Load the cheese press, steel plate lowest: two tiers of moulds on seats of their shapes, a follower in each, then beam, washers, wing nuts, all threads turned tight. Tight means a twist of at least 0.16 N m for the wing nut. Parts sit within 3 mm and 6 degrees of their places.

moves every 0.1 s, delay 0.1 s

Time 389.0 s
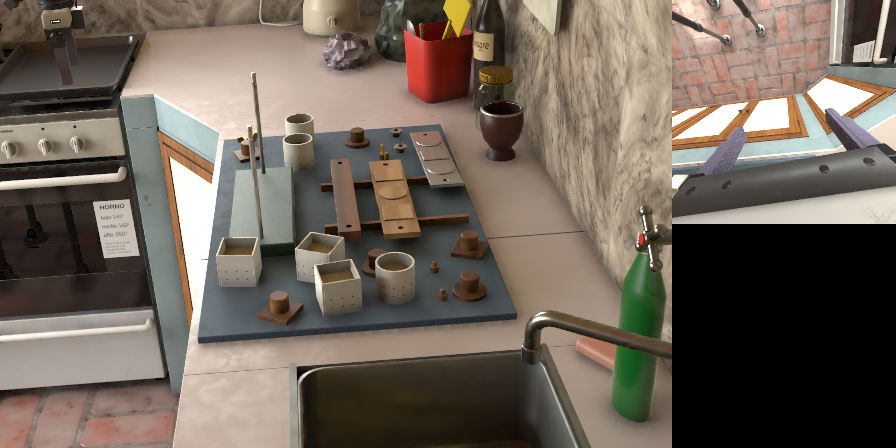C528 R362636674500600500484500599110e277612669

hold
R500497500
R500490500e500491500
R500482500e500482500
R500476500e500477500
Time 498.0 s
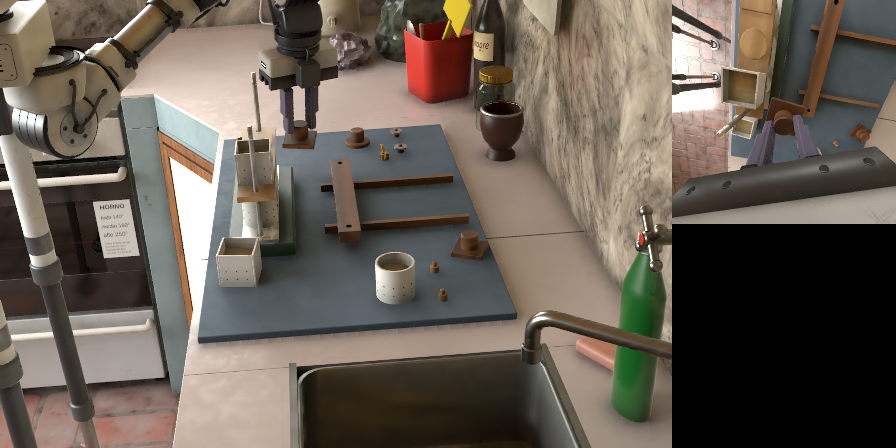C528 R474635586494600508590501544027e431592659

R484493505500497501500
R473490508501495501500e481491509
R465491510501494501500e475490512
R466500510501494502500e477495513
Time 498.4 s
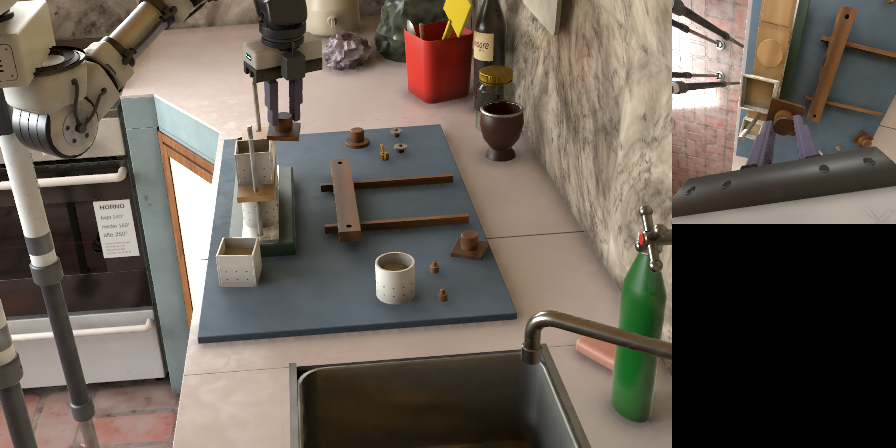C528 R465631589493599509587502550027e423589663

R472510508501495502500
R484514504
R495512501
R499507500
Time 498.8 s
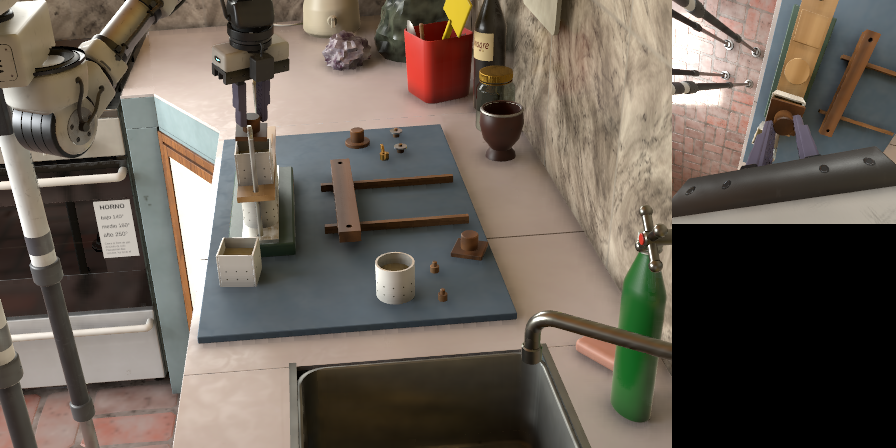C528 R455634592491599509584503555027e418589667

R500503500
hold
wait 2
R500501500
R500503500
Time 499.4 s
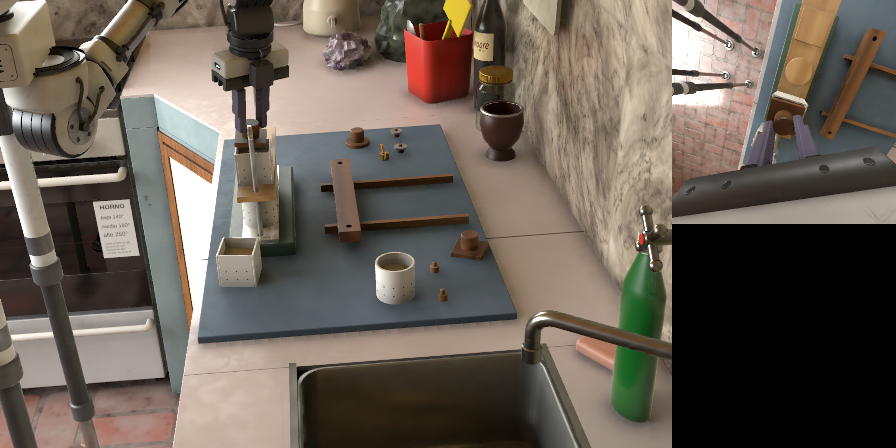C528 R455636592490599509584503555027e419590667

R501505500
R503505498
R503504497
R501504499498500498500
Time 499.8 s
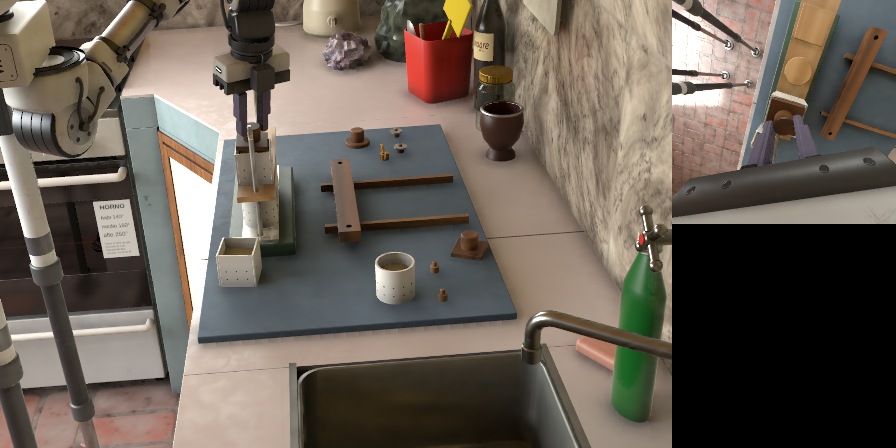C528 R455638592490599509584503555027e419591667

R499504501496500495500
R499504502495500494500
R499504501495500494500
R499504501495500495500e488506510
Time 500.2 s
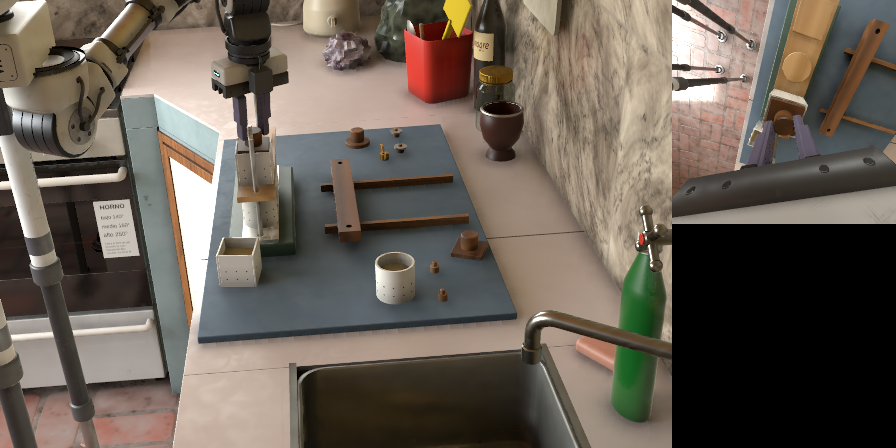C528 R455640592496600505584501555027e417594670

R499504500e492503506
R499505500
R500506500
R500506500
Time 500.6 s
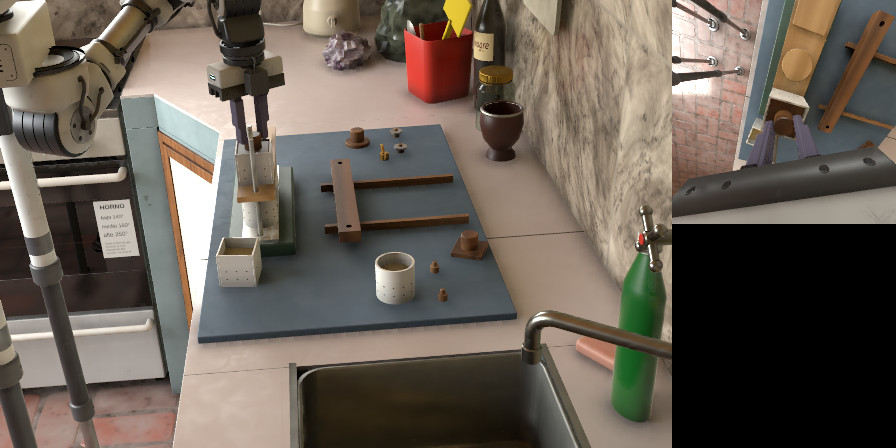C528 R455642593500600500584500555027e414596673

R500505500
R500503500
R500500500
hold
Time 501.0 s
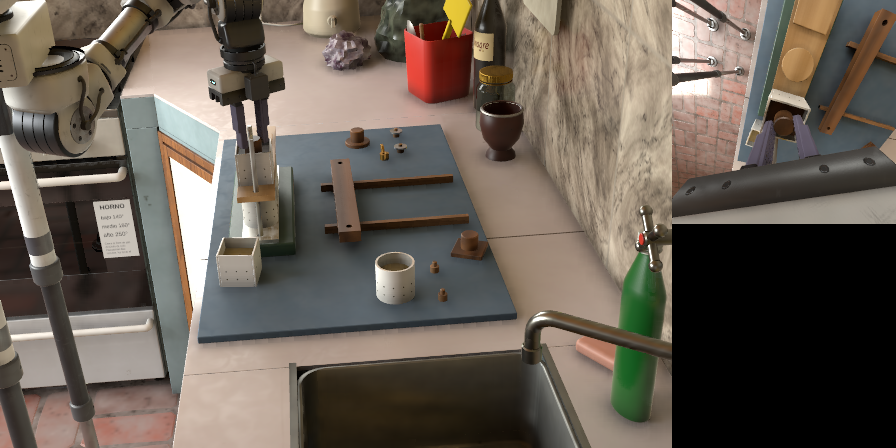C528 R455643592500600500584500555027e414596673

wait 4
R500500500500500500510
hold
hold
hold
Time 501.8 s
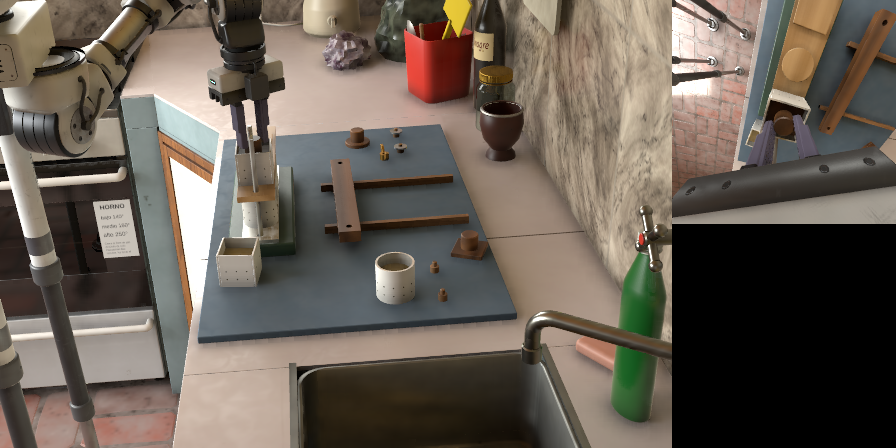C528 R455643593500600500584500555027e414597673

hold
hold
R500496500
R500487500
R503475498500500500539
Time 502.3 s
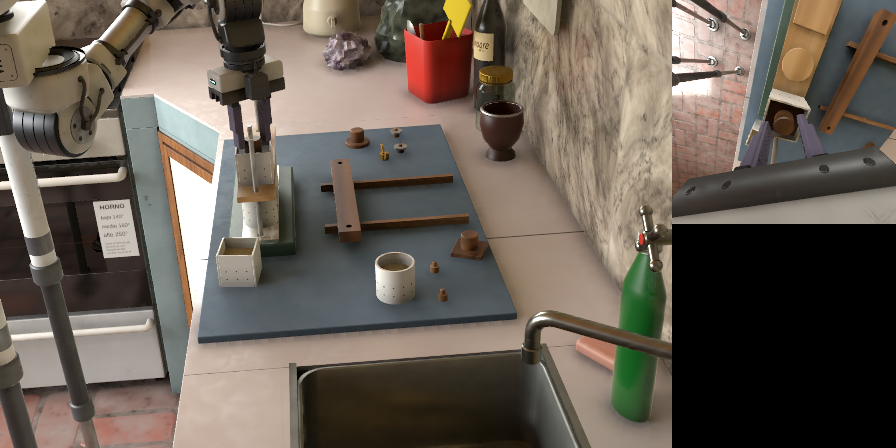C528 R455642592500600500584500555037e414596673

R509464492
R518463485
R529477474e536495474
R537495467e544501469
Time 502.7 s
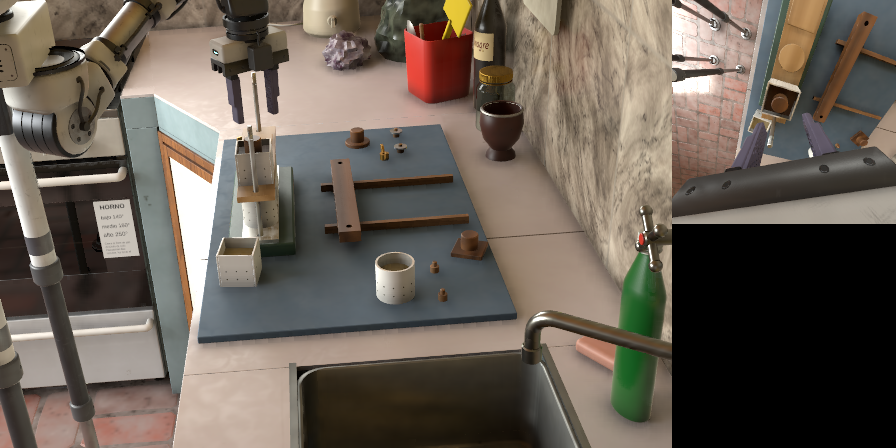C528 R459629589500600500584500554058e418591668

R540511465
R539519465
R538524466
R538526467e531508468
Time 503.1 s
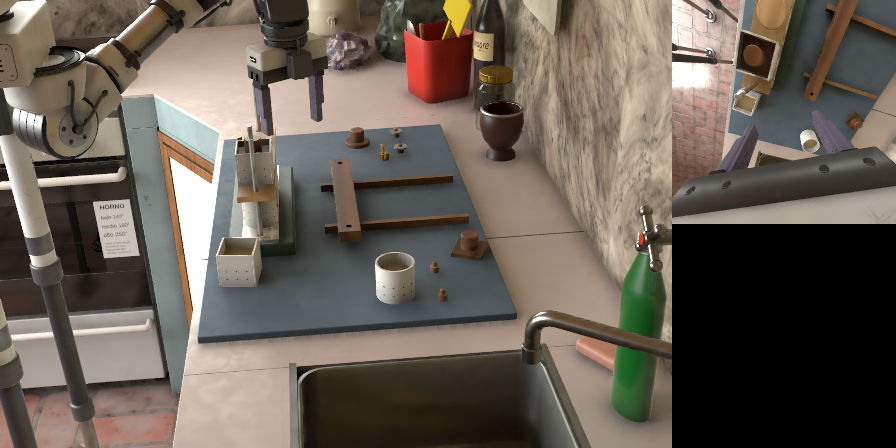C528 R474631574500600500584500554076e435592654

R539527467e529509466
R538526466e528512465
R537527466e527515464
R537529468e525516464
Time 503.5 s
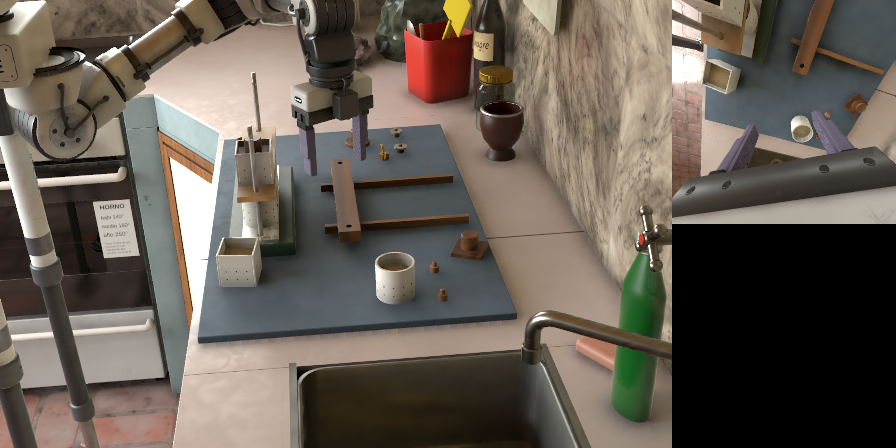C528 R492643557500600500584500555076e451598635

R535533470
R531535473
R523535479
R515531487
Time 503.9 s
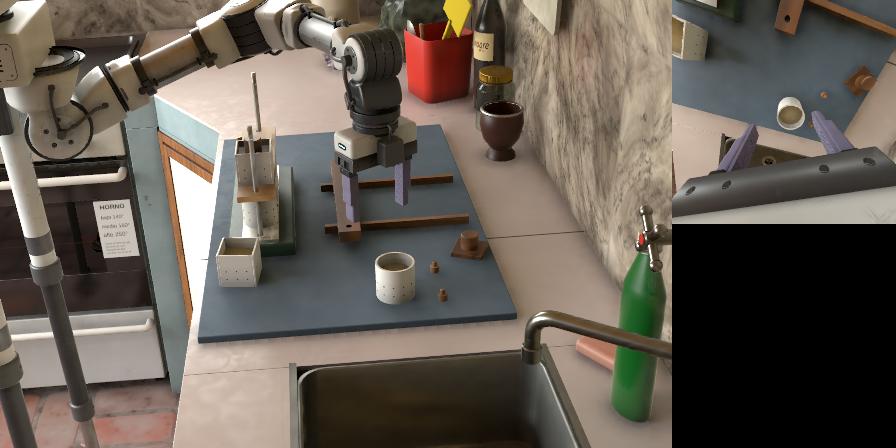C528 R504654546500600500584500555076e457604624

R507524495e504509495
R503515499
R500507500
hold
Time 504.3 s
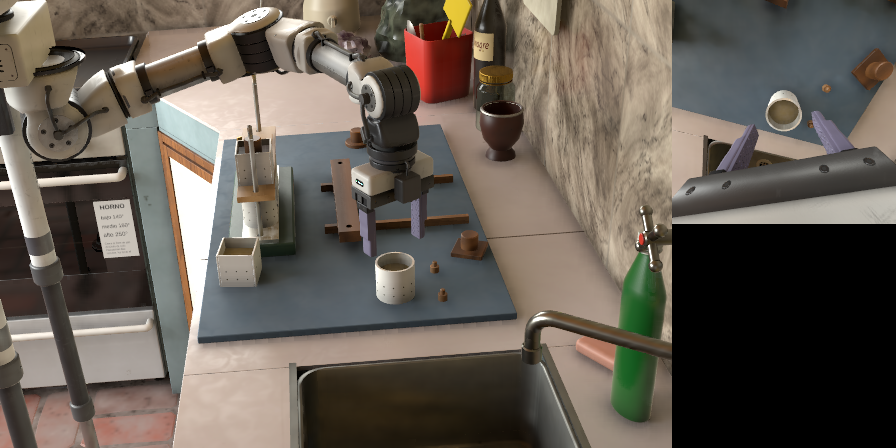C528 R508664543501600500584499555076e460609620

hold
hold
hold
R500508500
R500516500
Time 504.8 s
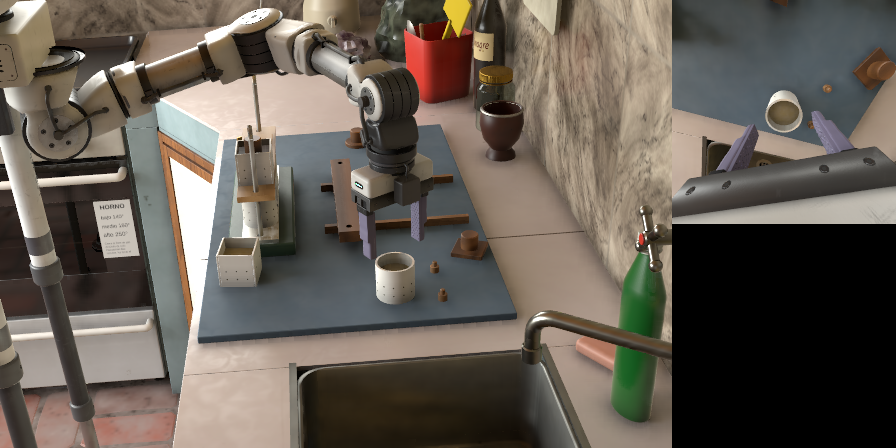C528 R508666543501600500584499555076e460610620

R501521500
R500521500
R500518499
R500513500
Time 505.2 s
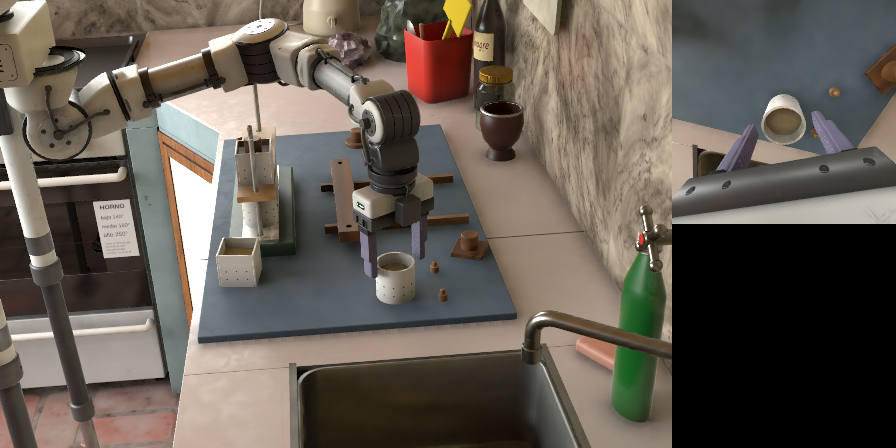C528 R509674543501600500584499555076e461614620

R500506500
hold
R500500500
R500500500500500500473
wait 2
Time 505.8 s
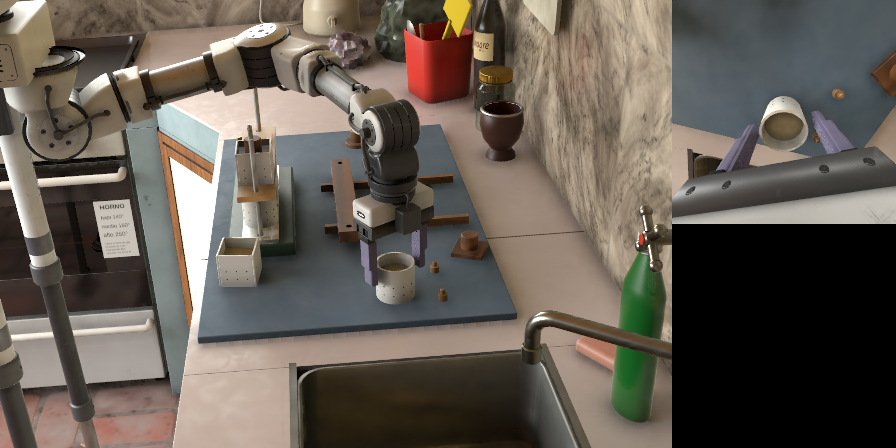C528 R509676543501600500584499555076e461616621

hold
hold
hold
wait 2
R500491501e498491500
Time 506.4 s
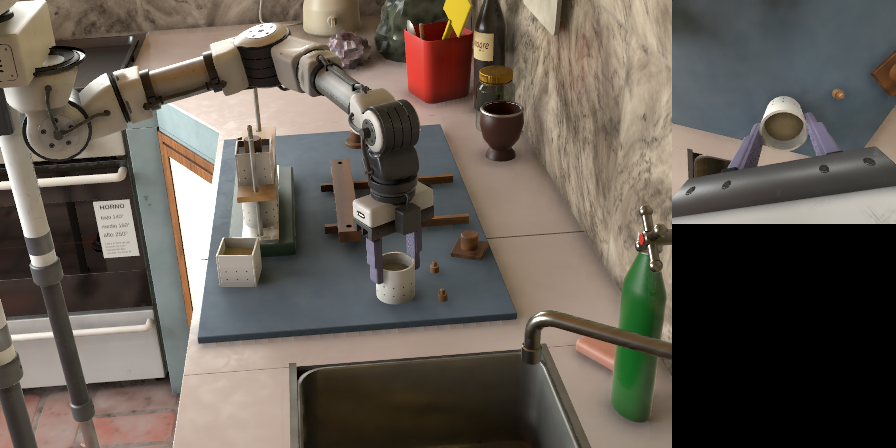C528 R509676543501600500584499555056e461616621

R499480504
R495470515
R490467527500500499500
R487469538499500499500e482482537
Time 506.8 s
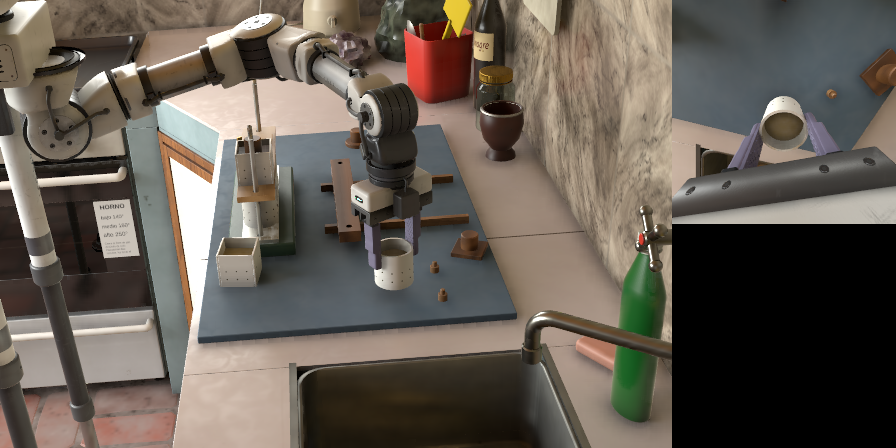C528 R507667547501600500584499555056e458610627

R485475545499500499500e478484541
R484480548e475489543
R484484549499500500500e472492543
R484485549499500500500e470493541
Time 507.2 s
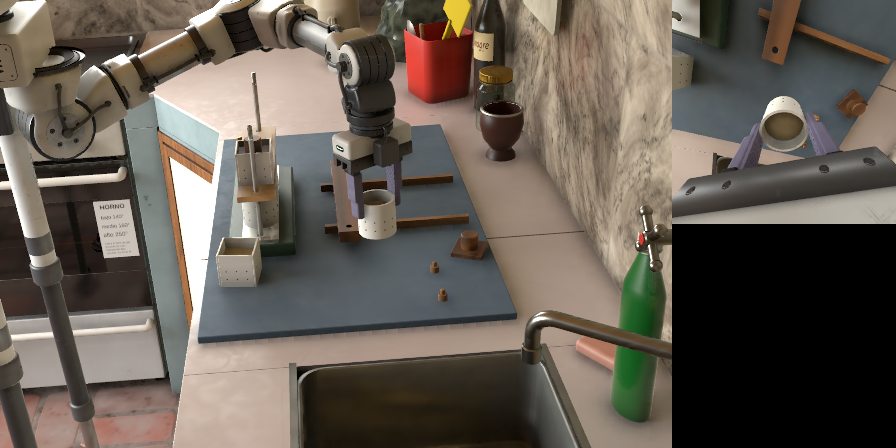C528 R502658564503600499584498555056e451605641

R483486549499500499500e468495539
R483486550e466497538
R483486550499500499500e464498535
R481486548e462499533
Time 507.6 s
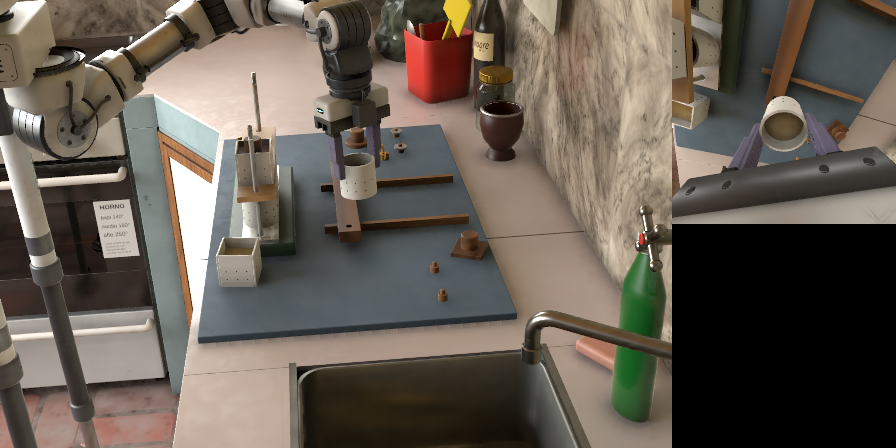C528 R495651588505600497584498555056e433603662

R477486546499500499500e460499530
R472484541e458498528
R467484535499500499500e458500525
R466486524e463500519
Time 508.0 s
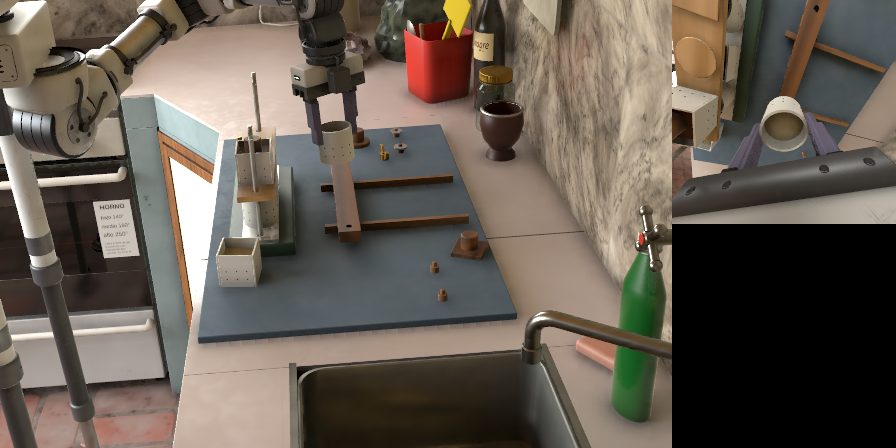C528 R485645607506600495584497555056e416602675

R469489513e470498513
R477493505500500500500
R484495501
R486496500
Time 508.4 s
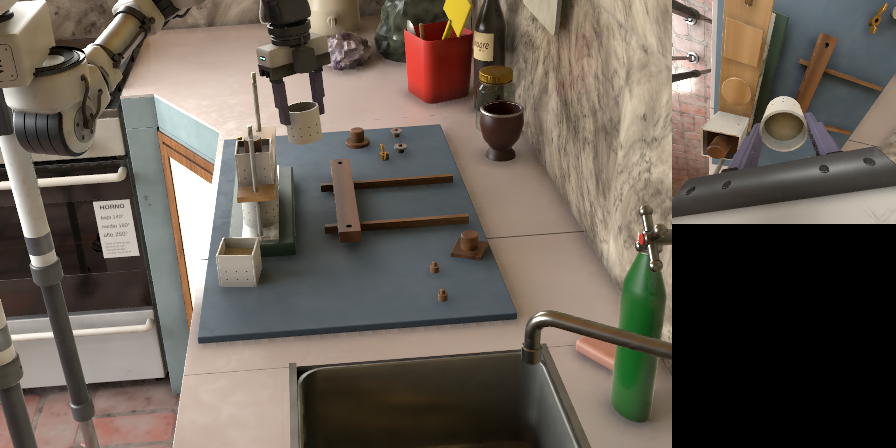C528 R473641613507600495584497555056e406602680

R484496500499500500500
R473496499
R462498498499500499500e471502509
R463506499e471505509
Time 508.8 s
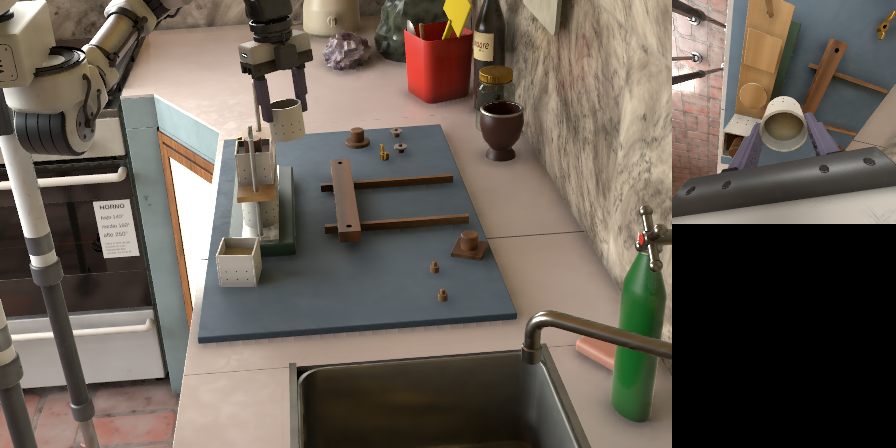C528 R466639613507600494584497555056e401603682

R471515499e477509508
R484518499e489510505
R495514500e496507503
R499507500e499504502
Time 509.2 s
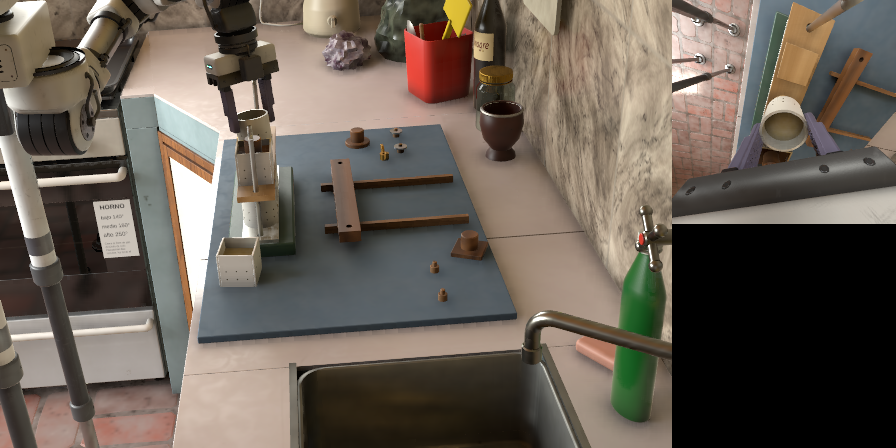C528 R453644613508599493584497555056e392606685

Re499501501
R500500500
hold
hold
hold
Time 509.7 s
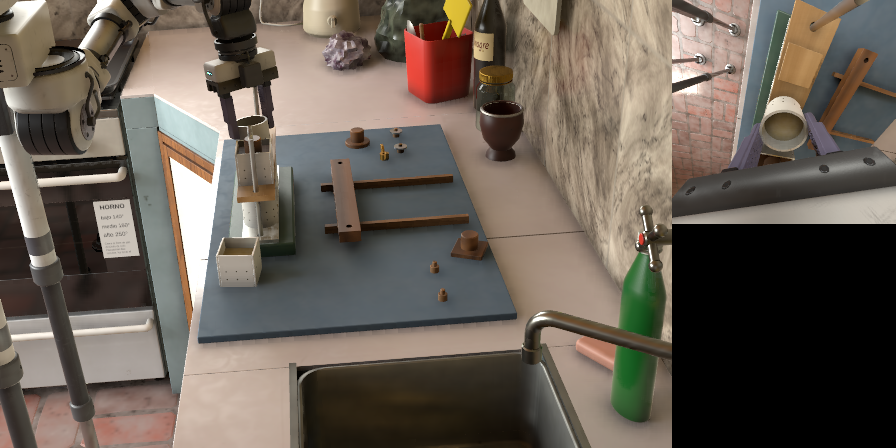C528 R453646613508599493584497555056e392607686

R500501500
R501503500
R501504500
R502504499
R502503498501500501500
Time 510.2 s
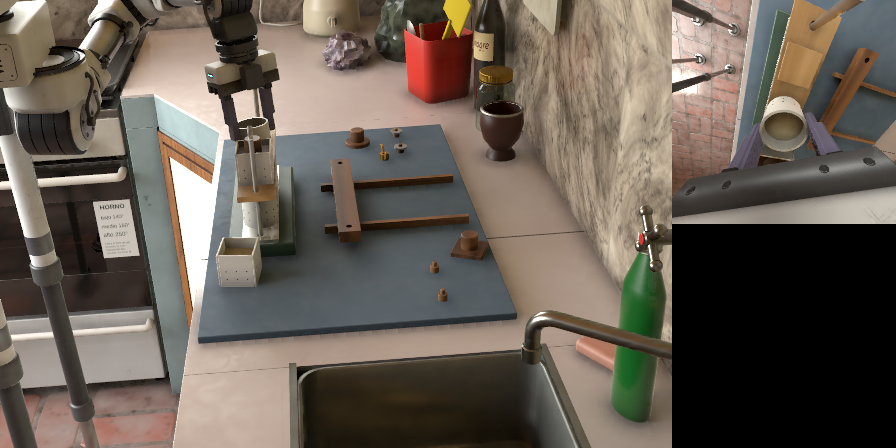C528 R453648613508599493584497555056e392607686

R502502498503500504500
R502502498505500506500
R502504498505500506500
R501504499504500505500
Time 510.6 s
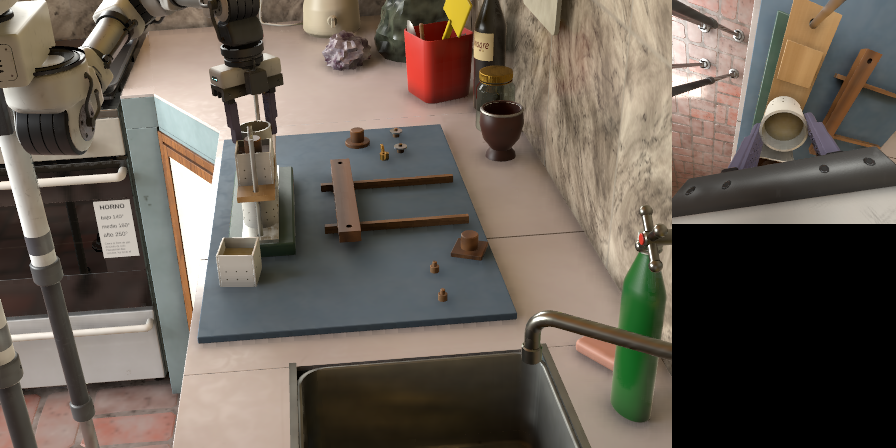C528 R454649612502600499584499555056e398604683

R500500500500500500500
hold
hold
hold
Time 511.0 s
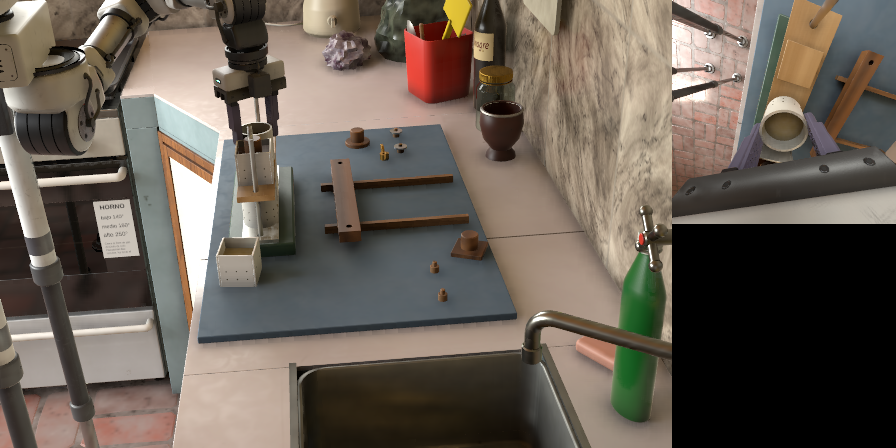C528 R454649612501600499584500555056e398604683

hold
hold
R500500500500500499511
hold
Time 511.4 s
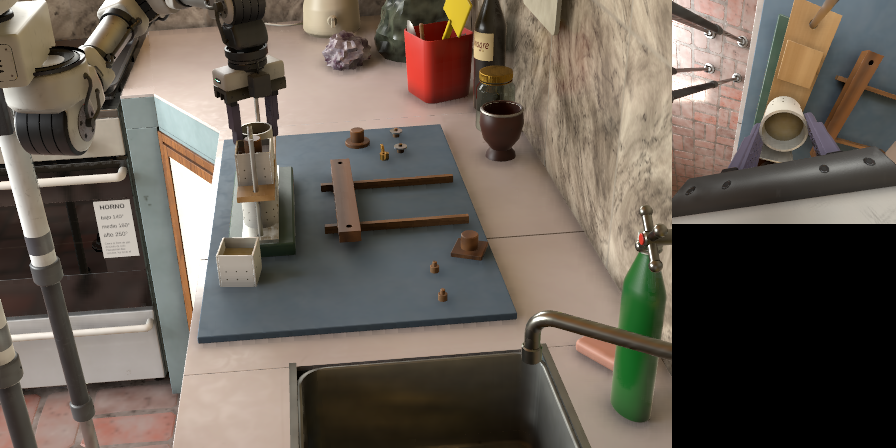C528 R454649612501600500584500555056e398604683

hold
hold
hold
hold
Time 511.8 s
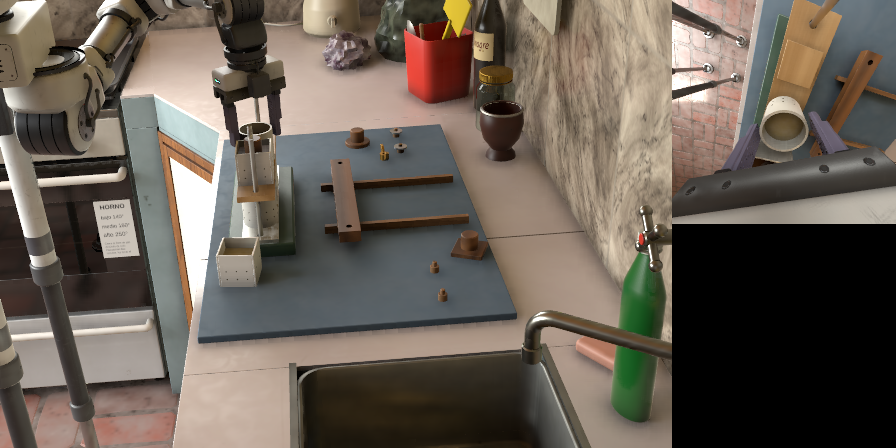C528 R454649612501600500584499555067e398604683

hold
R500492501
R500482502
R506476512
R515476527500500500479
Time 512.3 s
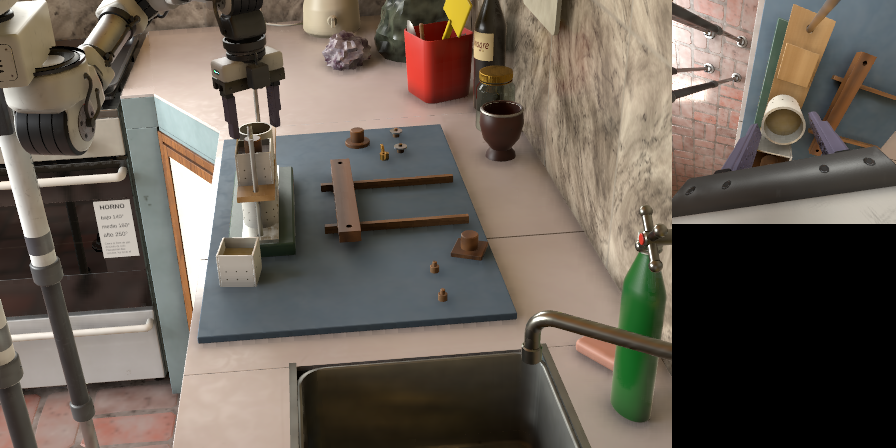C528 R455643614502600500584499555067e397602683

R522486539e492504503
R525500546e492509505
R523508542e496512505
R518509532e498511504
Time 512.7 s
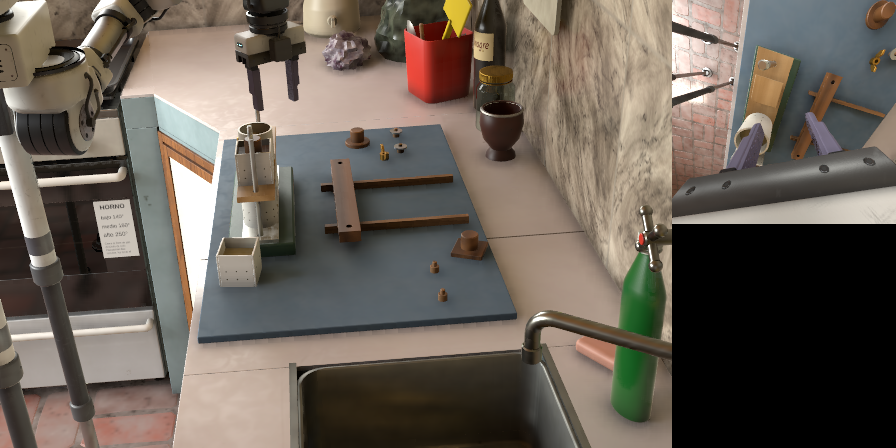C528 R466641631501600499584500555046e395606685

R514509526501500500500e498505502
R513509524e495493499
R517511531e496492498
R523515541e501505501
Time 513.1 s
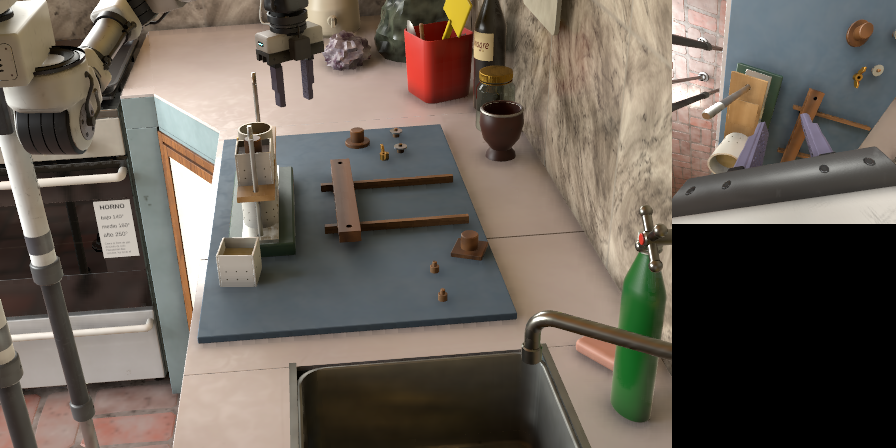C528 R471644641501600500584500555046e394606685

R527517547e507512502
R527518547e510511501
R527518547
R527518547
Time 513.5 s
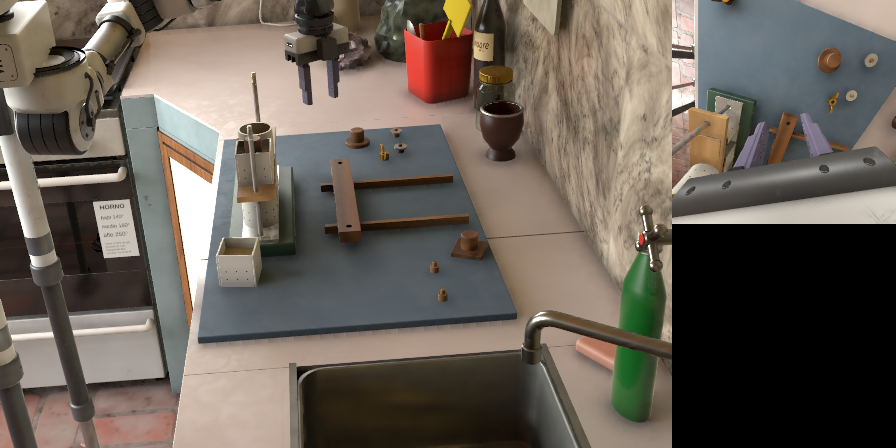C528 R484652663501600500584500555046e397611685

R526521546
R525525545501500500500e518514498
R521528537e518511497
R516530527
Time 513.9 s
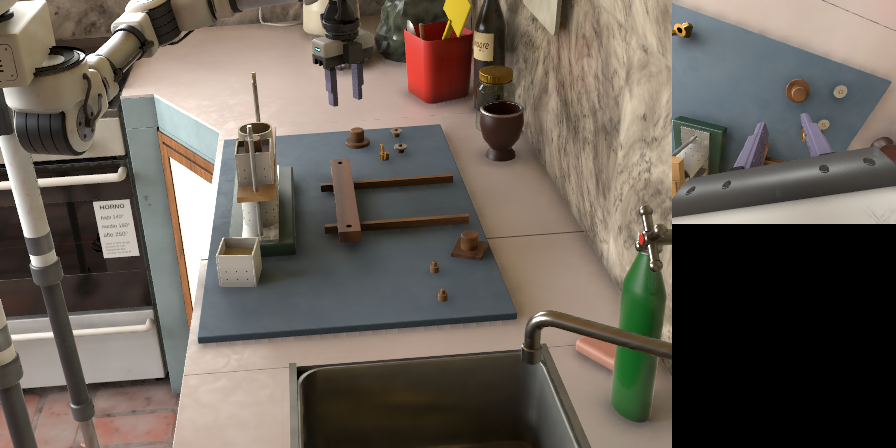C528 R495662681500600500584500555046e405617684

R510527516
R505520507
R502511501
hold
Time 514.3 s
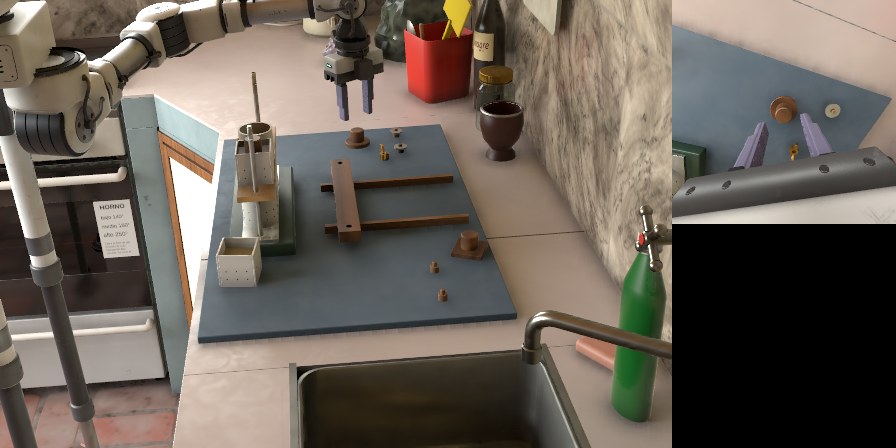C528 R498670686501600500584499555046e407621684

R500501500
hold
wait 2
R500505499
R499512499
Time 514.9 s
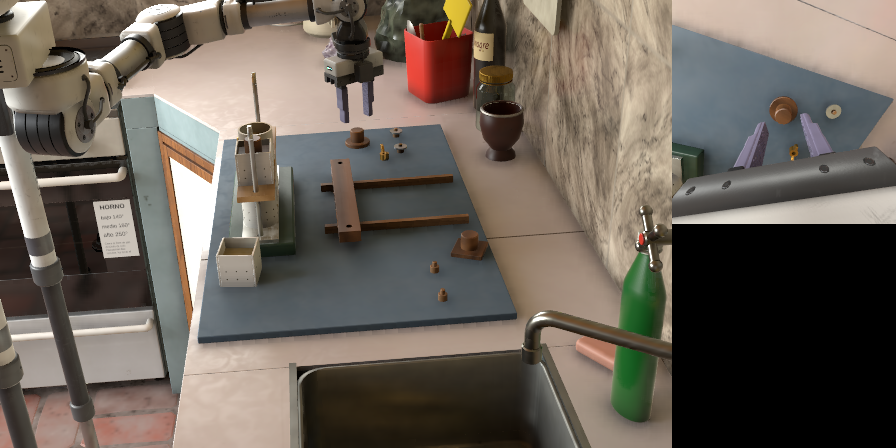C528 R498671686501600501584499555046e407622684

R499516500
R500517500
R500514499e499505501
R500510500e501500500
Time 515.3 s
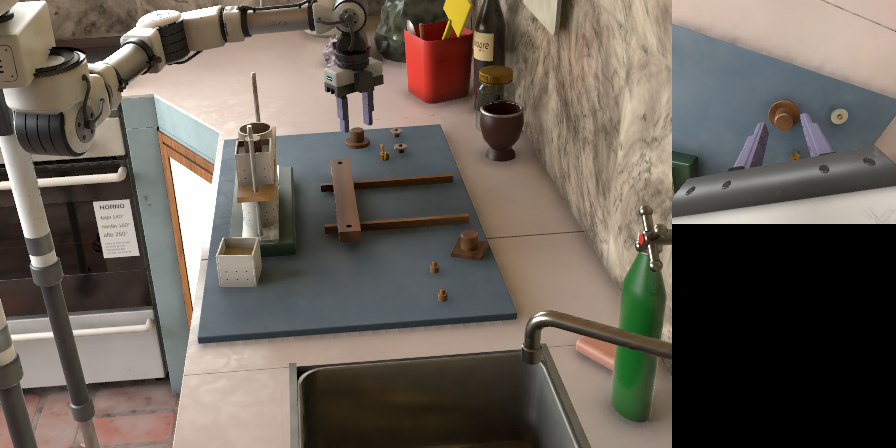C528 R498677686501600501584499555046e406625685

hold
hold
hold
R500500499500500500473
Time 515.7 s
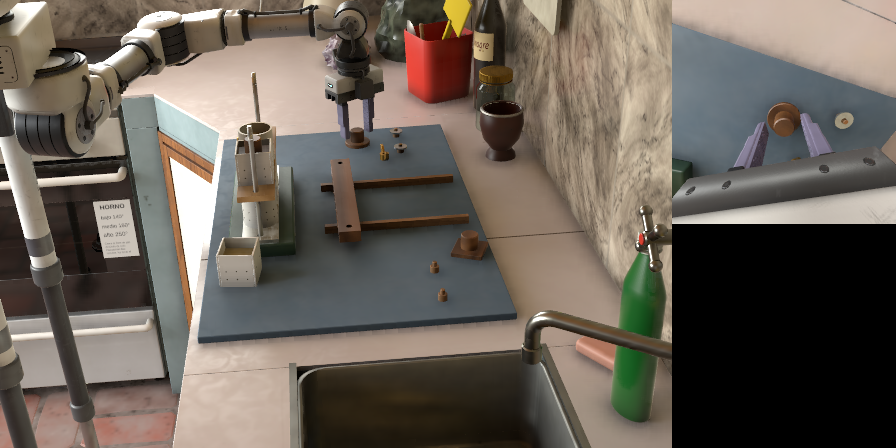C528 R498680686501600501584499555046e406625685

hold
hold
hold
hold
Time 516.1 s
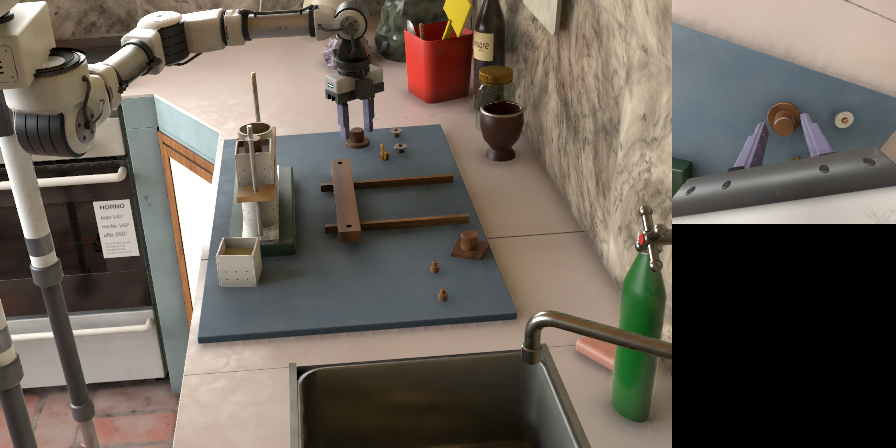C528 R498680685501600501584499555046e406625685

hold
hold
hold
R499500501500500500492
hold
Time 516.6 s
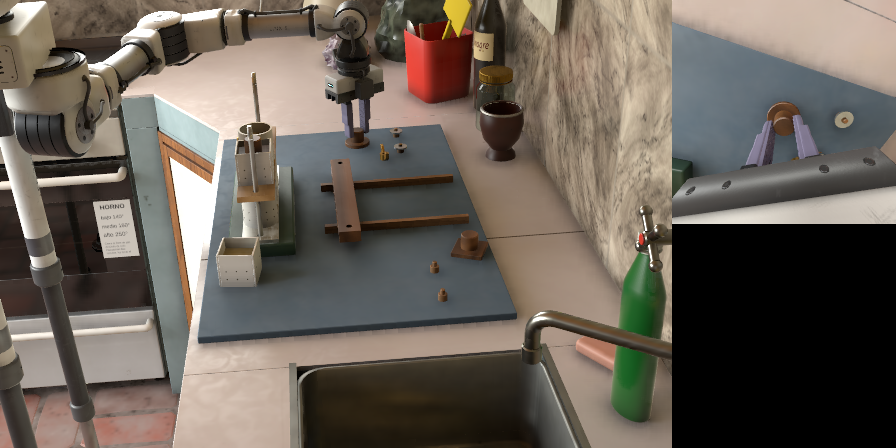C528 R498680686501600501584499555027e406625685

R500500500
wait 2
R499491500
R498480498
R494469489
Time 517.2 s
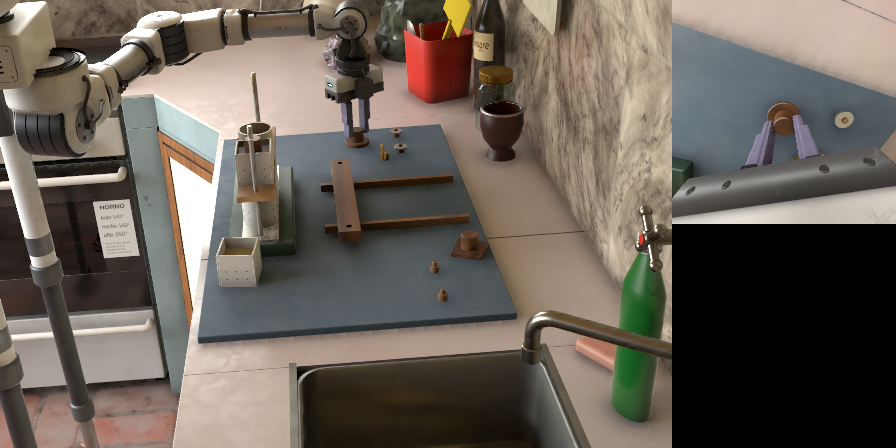C528 R498678686501600501584499555027e406625685

R488463478501500500500
R483463469502500500500e486477501
R480467464503500500500e487476500
R478472461503500501500e488478499
